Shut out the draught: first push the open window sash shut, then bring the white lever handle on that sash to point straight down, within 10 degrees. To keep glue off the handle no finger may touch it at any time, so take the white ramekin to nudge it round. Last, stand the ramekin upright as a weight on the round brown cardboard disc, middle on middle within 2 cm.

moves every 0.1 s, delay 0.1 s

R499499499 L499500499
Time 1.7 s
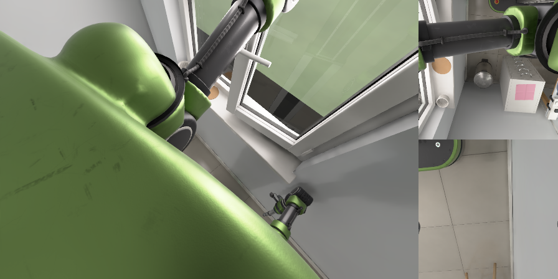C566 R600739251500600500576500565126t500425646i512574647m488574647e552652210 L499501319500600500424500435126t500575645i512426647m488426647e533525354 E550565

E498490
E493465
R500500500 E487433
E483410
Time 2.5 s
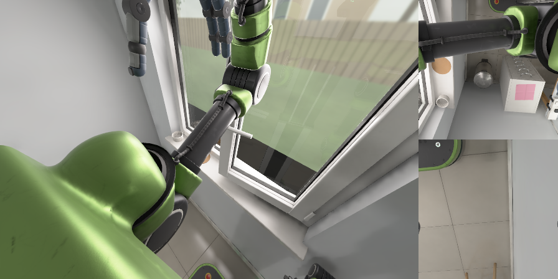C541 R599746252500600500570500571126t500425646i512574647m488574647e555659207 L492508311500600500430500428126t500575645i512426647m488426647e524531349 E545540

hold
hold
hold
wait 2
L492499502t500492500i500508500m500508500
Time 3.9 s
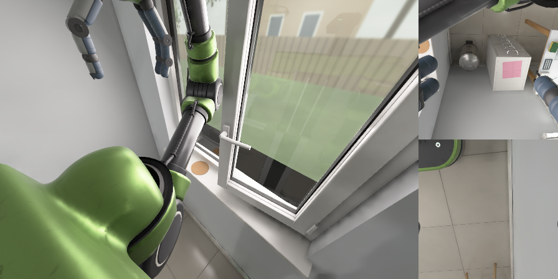C538 R599746252500600500569500572126t500425646i512574647m488574647e555660207 L464510321482598496429485431083t500549647i512449648m488449648e497536363 E545538

L442520534491506524500t500515498
L445525538490507525500
L448529541489509526500i500497499m500497499
L452534544488511528500
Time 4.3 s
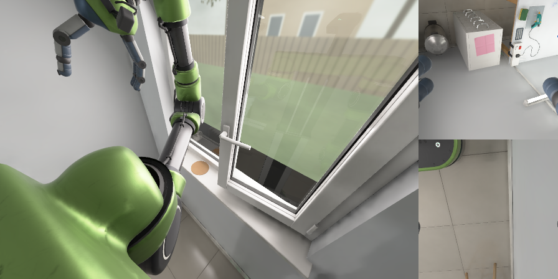C538 R599746252500600500569500572126t500425646i512574647m488574647e555660207 L443517333457589487432458439105t500562646i512440647m488440647e482554371 E545538

L457536545488513530500
L464538547489515532500
L471539548490518533500
L480538547491520533500
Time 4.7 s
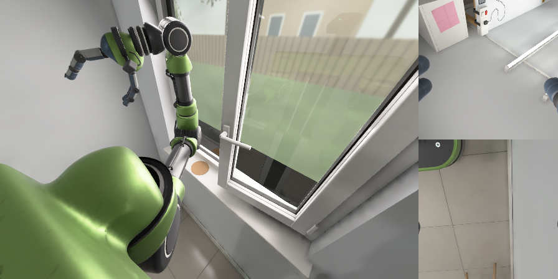C538 R599746252500600500569500572126t500425646i512574647m488574647e555660206 L427529349427567484444429457107t500562645i512439646m488439646e478585369 E545538

L487536546492522533500
L493533543493524532500
L498532542493525532500
L503530539494526531500
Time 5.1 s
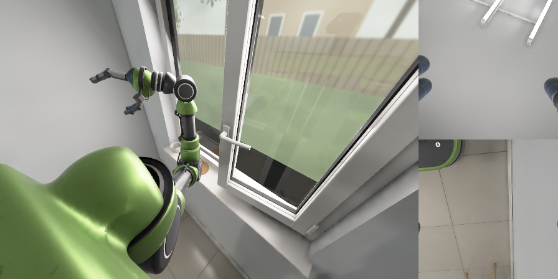C538 R599746252500600500569500572126t500425646i512574647m488574647e555660206 L422540366406533501468408478107t500562645i512439646m488439646e478619355 E545538

L507529537493526530500
L509528535493527529500
L511528533492528529500
L514529531491529528500
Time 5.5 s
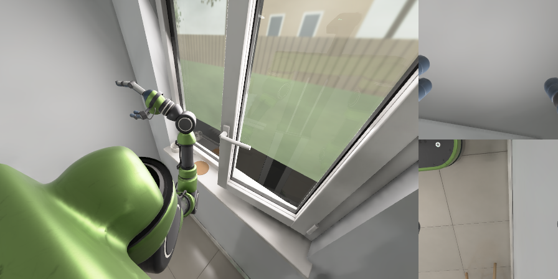C538 R599746252500600500569500572126t500425646i512574647m488574647e555660207 L424549380404499529498400492107t500562645i512439646m488439646e475643332 E545538

L516531529490530526500
L519532527490530524500
L521533524489531523500
L523534520488532522500
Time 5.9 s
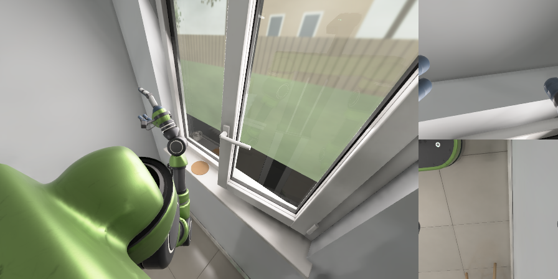C538 R599746252500600500569500572126t500425646i512574647m488574647e555660207 L429558391421480558524403499107t500562645i512439646m488439646e470655307 E545538

L524534517488533522500
L526533511488533521500
L527533506487533520500
L529535501486533520500
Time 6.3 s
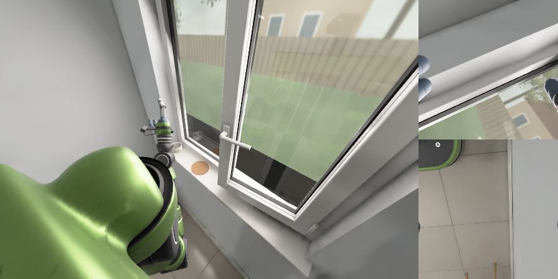C538 R599746253500600500569500572126t500425646i512574647m488574647e555660207 L440571399460474588550414497107t500562645i512439646m488439646e468659290 E545538

L529537496485533520500
L531540490484532520500
L532542485484532520500
L534545479483531520500
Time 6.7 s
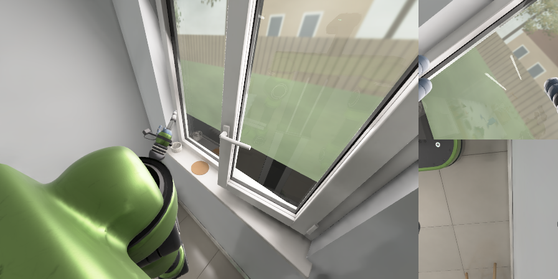C538 R599746253500600500569500572126t500425646i512574647m488574647e555660207 L452585398501487599566426489107t500562645i512439646m488439646e468660284 E545538

L535547475483531519500
L536548472483530519500
L538548471484529518500
L540548471484528517500
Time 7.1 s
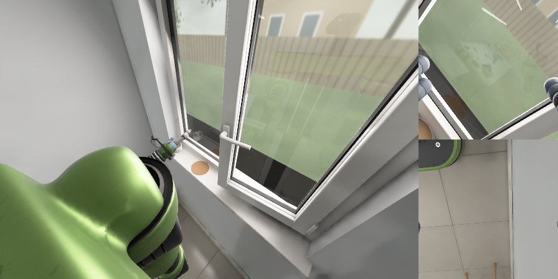C538 R599746253500600500569500572126t500425646i512574647m488574647e556660207 L465602390537510592575438477107t500562645i512439646m488439646e467660284 E545538

L541547471485526516500
L543546472486525515500
L544546474486523514500
L546545476487522512500
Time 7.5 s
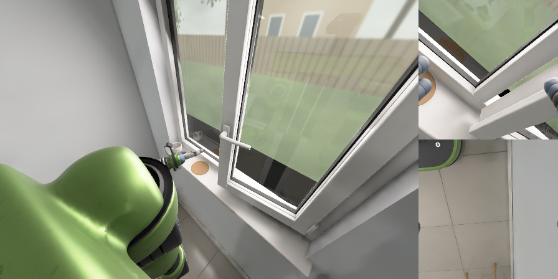C538 R599746253500600500569500572126t500425646i512574647m488574647e556660207 L481619380558534574577447464107t500562645i512439646m488439646e468660283 E545538

L546542479488519511500
L543536488490515509500
L539528497492511507500
L531518509495507505500
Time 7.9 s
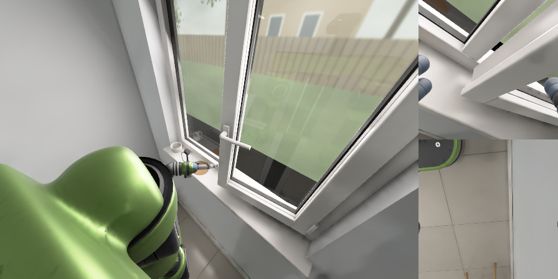C538 R599746253500600500569500572126t500425646i512574647m488574647e555660207 L497634374567550555574450455107t500562645i512439646m488439646e469660281 E545538

L525509518
L520503523499502501500
L518500525
L518499525
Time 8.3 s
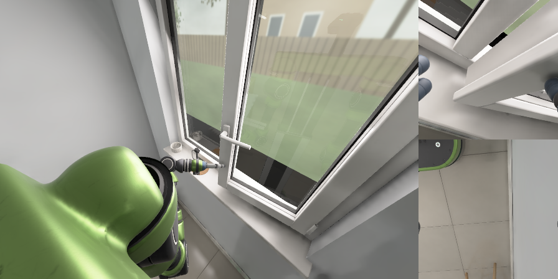C538 R599746253500600500569500572126t500425646i512574647m488574647e555660207 L506638379568554549573451452107t500563645i512439646m488439646e469660286 E545538

L519499524
L517499520t500499500
L513499516
L509498510
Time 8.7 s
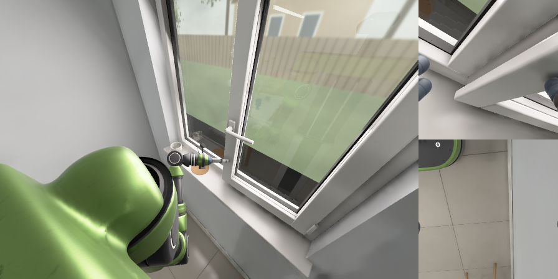C538 R599746253500600500569500572126t500425646i512574647m488574647e555660207 L512638388568555549573451453107t500563645i512439646m488439646e469659293 E545538

L505499506
L503499502
L501499500
hold
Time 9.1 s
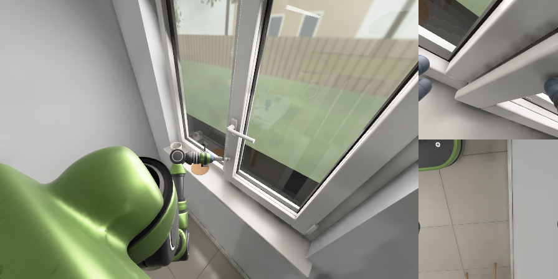C538 R599746253500600500569500572126t500425646i512574647m488574647e555660207 L514638390568554549573451453106t500562645i512439646m488439646e469658296 E545538

Lt500500501
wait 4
L500499497
hold
hold
Lt500500499
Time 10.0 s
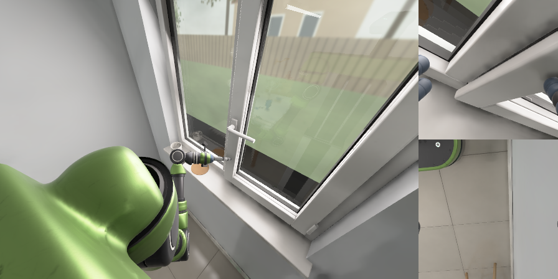C538 R599746253500600500569500572126t500425646i512574647m488574647e555660207 L514638390568554549573451453106t500562646i512439646m488439646e469658296 E545538

hold
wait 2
L501499500
L502499501
L504499503
